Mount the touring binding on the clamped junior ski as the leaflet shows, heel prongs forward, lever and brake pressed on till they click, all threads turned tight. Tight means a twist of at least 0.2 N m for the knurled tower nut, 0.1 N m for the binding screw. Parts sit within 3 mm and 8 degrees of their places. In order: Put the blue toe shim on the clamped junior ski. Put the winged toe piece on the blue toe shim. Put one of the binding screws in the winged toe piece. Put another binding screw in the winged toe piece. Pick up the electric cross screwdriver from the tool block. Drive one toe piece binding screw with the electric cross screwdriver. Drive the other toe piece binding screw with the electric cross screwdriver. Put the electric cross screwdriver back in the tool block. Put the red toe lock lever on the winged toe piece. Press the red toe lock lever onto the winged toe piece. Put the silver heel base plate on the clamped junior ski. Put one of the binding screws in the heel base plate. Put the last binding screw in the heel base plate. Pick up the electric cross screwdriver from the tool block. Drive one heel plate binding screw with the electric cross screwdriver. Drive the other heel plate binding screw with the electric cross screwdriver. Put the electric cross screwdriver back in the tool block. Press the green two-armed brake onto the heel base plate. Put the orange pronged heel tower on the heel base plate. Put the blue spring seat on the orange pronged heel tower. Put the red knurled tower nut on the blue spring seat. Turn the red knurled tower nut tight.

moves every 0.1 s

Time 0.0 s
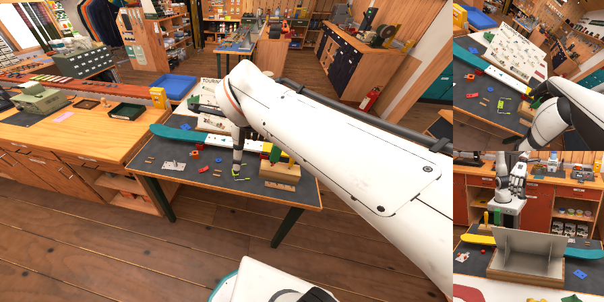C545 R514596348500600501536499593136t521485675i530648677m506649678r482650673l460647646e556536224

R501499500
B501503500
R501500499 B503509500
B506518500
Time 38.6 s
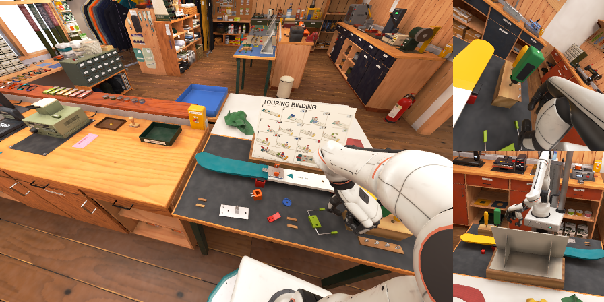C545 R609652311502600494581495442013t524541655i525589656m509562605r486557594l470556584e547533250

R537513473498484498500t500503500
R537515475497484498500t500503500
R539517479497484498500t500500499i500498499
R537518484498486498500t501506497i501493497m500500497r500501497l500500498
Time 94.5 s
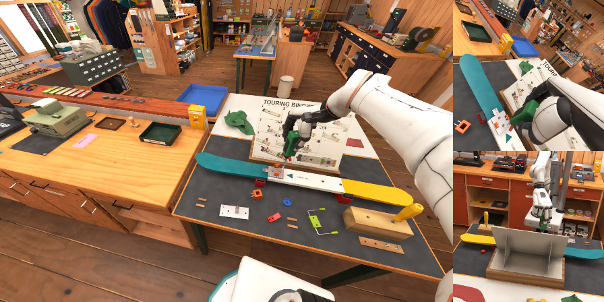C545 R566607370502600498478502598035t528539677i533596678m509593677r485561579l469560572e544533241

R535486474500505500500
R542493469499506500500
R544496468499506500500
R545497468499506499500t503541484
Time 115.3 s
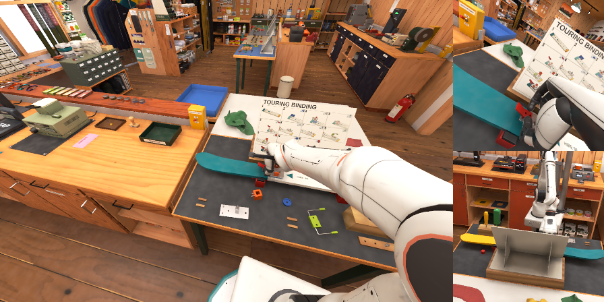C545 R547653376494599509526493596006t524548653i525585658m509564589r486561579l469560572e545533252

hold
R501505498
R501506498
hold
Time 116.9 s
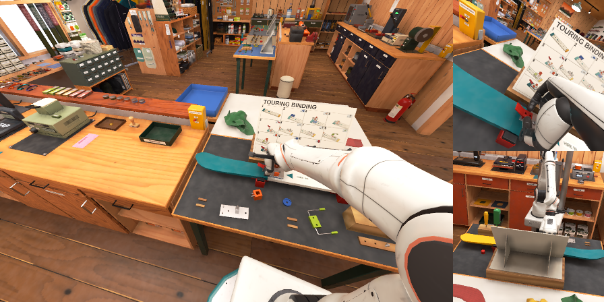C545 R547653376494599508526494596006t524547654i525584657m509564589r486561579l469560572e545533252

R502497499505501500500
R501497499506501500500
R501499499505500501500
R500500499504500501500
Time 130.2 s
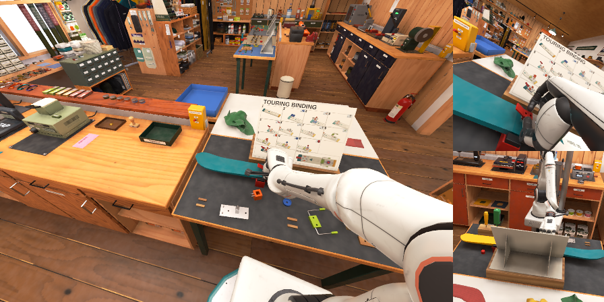C545 R546654376497594535530468590007t524546654i525584657m509564589r486561580l469560572e545533249

Rt500499500i500501500
Rt500498500i500502500
R501500500t500497500i500503500
Rt500495500i499507499m500499506r500497504l501497503
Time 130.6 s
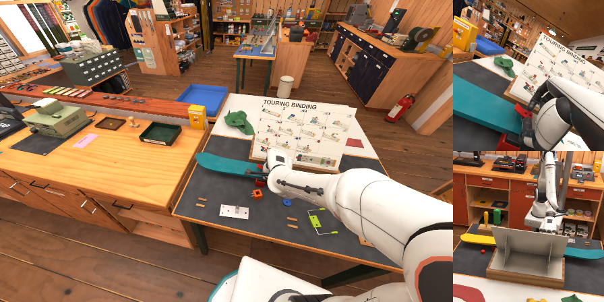C545 R546655376497594535530468590009t524544654i525586657m509564589r486561580l469560572e545533250

Rt500497500m500499508r500498504l500498504
Rm500499508r500497510l501497508
Rt500500501i500501500m500500508l501500505
Rm500499508r500500505l501500503
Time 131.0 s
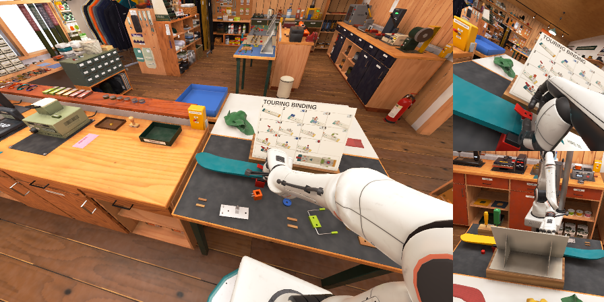C545 R546655377497594535530468590015t524541654i524592656m509563597r486558587l469556579e545533250

Rr500500503l500500502
Rm500500503r500500503l500500502
R501499499498500500500m500500502l500500502
R501498500494499499500r500499502l501500502
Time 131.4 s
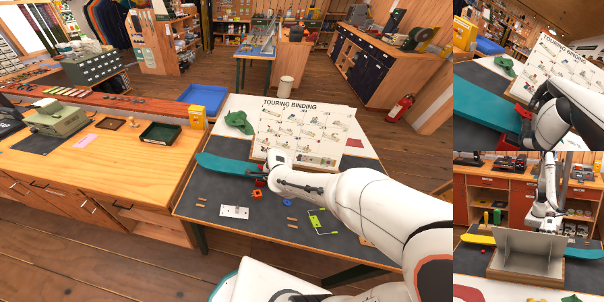C545 R546655376497594533530469590014t524542655i525592657m509562605r486558592l469557582e545533250

R501498500492499499500
R501499500493499499500
R501499500495499499500l500499501
R500498500496499500500l500499501
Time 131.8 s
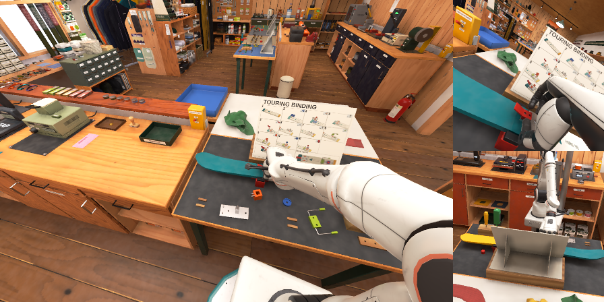C545 R547654376498597524528478593014t524542655i525592657m509562605r486557594l470556584e545533250

R501499500495499500500
R501499500495499499500
R500499500496499499500
R500498501496499499500
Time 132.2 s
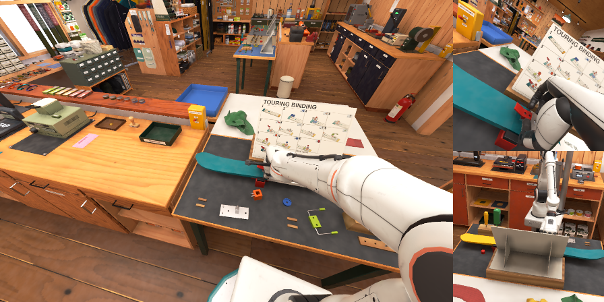C545 R547654376499599517527484595014t524542655i525592657m509562605r486557594l469555584e545533251

R500498500495499499500
R500499500494498499500
R500499500494498499500
R500499500494499500500
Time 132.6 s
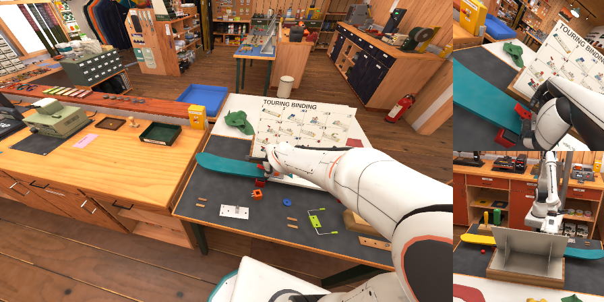C545 R547654376500600509525492596014t524542655i525592657m509562605r486557594l469555584e545533253

R500499500494499499500
R500499500494498499500
R500500499496499500500
R500499499498500500500
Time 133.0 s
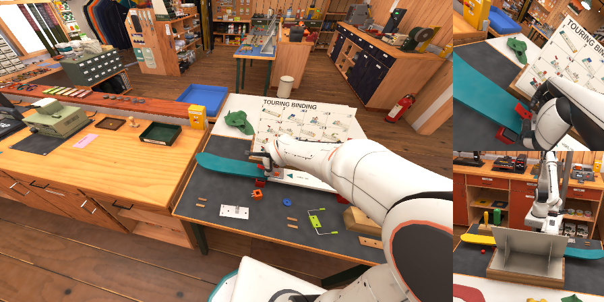C545 R546654376500600500523499597014t524542655i525592657m509562605r486557594l469555584e545534255

hold
hold
R501501499t500502500i500498500
R501502499t501502499i500498499m500500499
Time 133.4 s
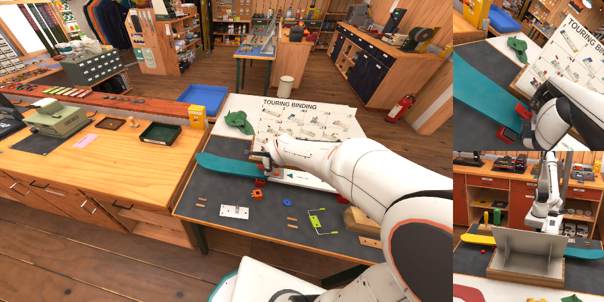C545 R546654376501600500524500597014t524542655i525592657m509562605r486557594l469555584e545534256

R501501499500499500500t500502500i500498500m500501500
Rt500504500i500495500
Rm500500501
Rt500503500i500495500
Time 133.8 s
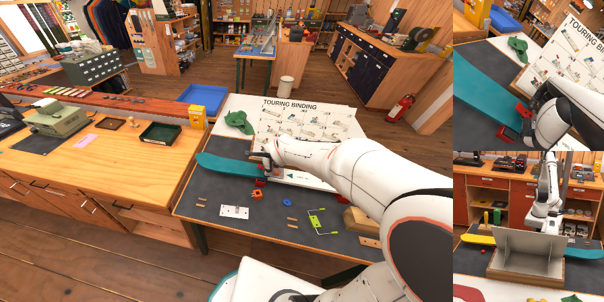C545 R546655376501600500523500597008t524546655i525587657m509562605r486557594l469555584e545534256

Rt500503500i500495500
Ri500495500
Rt500498500i500499500
Rt501501498i501497498m500500499r500500499
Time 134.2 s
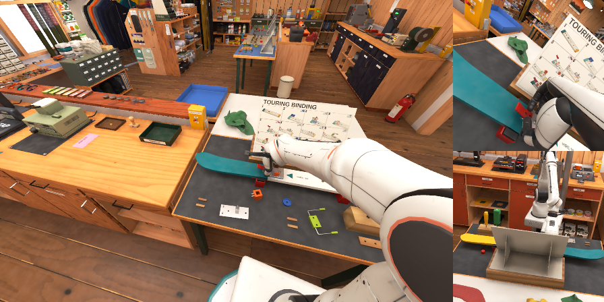C545 R546655376501600500523500597005t524547655i525585658m509562606r486557594l469555584e545534256

Rt501502498m500500496r500500496l501501497
Rm500499495l501501496
Rt500504499i500495498m500500495r500500496
Rt500505499m500500495r500500496l500501497
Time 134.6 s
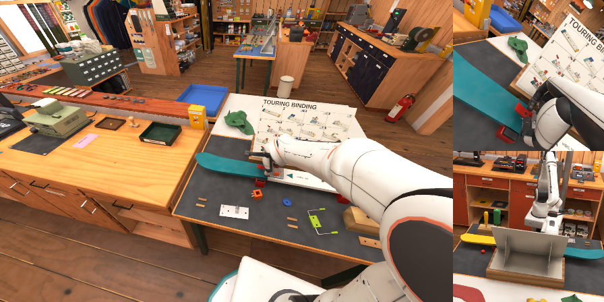C545 R547655376501600500523500597005t524547654i526584657m509561601r486557590l470556581e545534256

Rt501505498i501494497m500500495r500500496l500501497
Rt501506498i501493497m500500496r500501496l500501497
R501501499t501507497m500501496l500501497
R501504499i502492497m500501498r499502498
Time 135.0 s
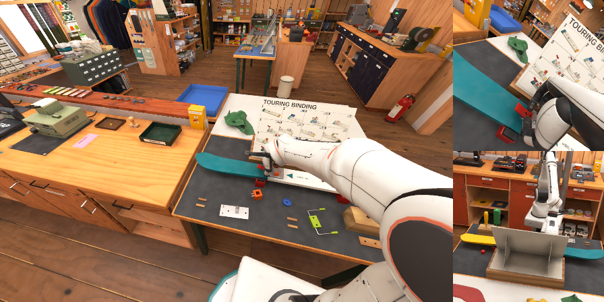C545 R547655376501600500523500597005t524547655i525584657m509562595r486557585l469558577e545534256

R500507499t501508497i502491496m500501500l501500500
R500509499r499501500
R500512499t501509497i501490496
R501513499t501510497
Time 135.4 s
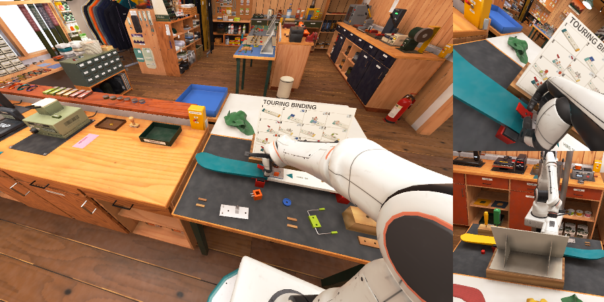C545 R546656377501600500523499597006t524546653i526584656m509563595r486559585l470558577e545534257

R501513498
R501512498t502512497i502489496
hold
R501505498t502513496i502488495m500500499r500501499l500500499
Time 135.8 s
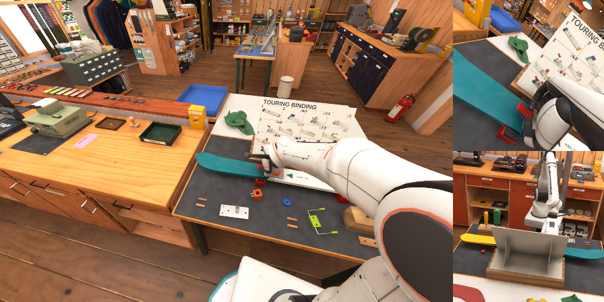C545 R546657377501600501523499597006t523546653i526584656m509563595r486559585l470558577e545534258

R501500498
R501496498t502514496i502487494m500500498r500501498
R501493498t503514495i503486493l501500499
R501492499
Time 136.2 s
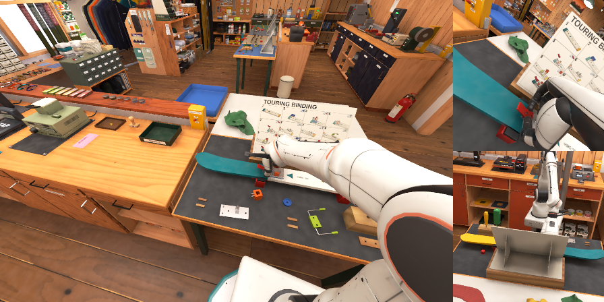C545 R546656376501600499523500597005t524548654i525585657m509563593r486559583l469558576e545534256

R501493499t502514494i503483491m500501499r500501498l500501499
R500493500t502516493i503482490
hold
Rt502517491i504481489m500500499l501500499
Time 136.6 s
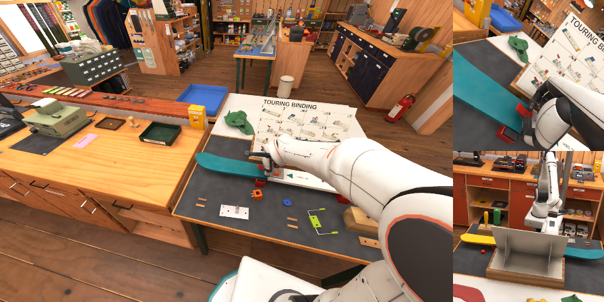C545 R546655376501600499523501597005t524548655i526584658m509564592r486560582l469559574e545534256

hold
Rt502519490m500500498r500501498l501500499
R500496499i504480488l500500499
R500497499t501515493i502485492
R500498499t500505498i500495498m500500501r500500501
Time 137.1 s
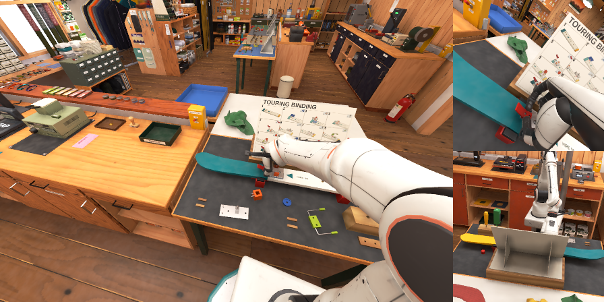C545 R546655376500600500523500597005t524547656i528583657m509564590r486561580l469559573e545534256

Rt499500500i496502501r500499501l500500501
R501499498500500500500t501499499i499503500
Rt501498499i499503500
Rt501497500i499504500l501500500
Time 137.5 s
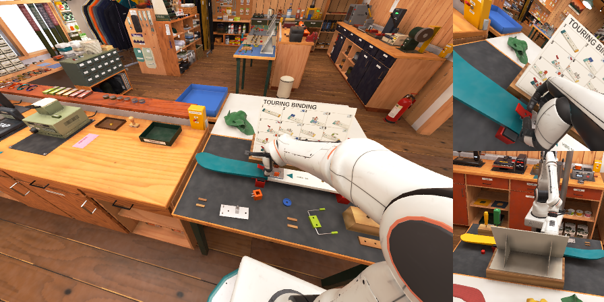C545 R546655376501600500523500597008t524546655i526586658m509564591r486560581l469559574e545534256

Rt501496500i499506500m500499506r500498505l501498504
Rt500498499i499504499m500500508r500499506l501499504
Rm499500509r500499505l501496505
Rm499499508r500500503l501497505
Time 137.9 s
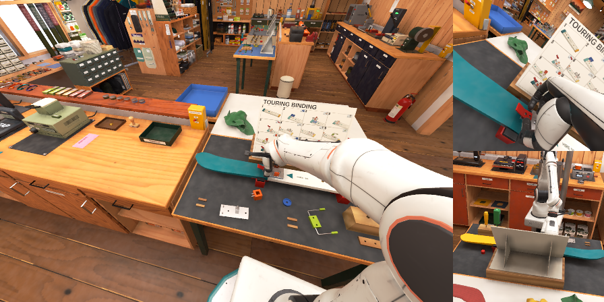C545 R546655376501600500523500597012t525543655i525590657m509563599r486559587l469557578e545534256

R501498499r500500503l501498504
R501494499m500500503r500500503
R500489499m500500502r499500503l501500502
R500481499r499500503l500500502
